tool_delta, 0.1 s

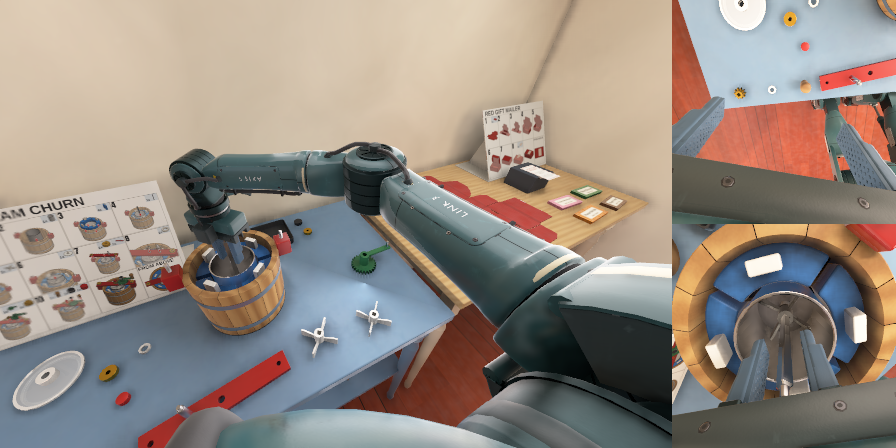R -239 395 377, 0 100 1, 94 0 -33, 32. L -451 235 93, 0 100 -1, 99 1 11, 110. Base. Head -26 39. Camera 565, 0 63 78, 100 0 0

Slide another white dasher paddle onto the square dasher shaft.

R501503452 L500500500 B500500500
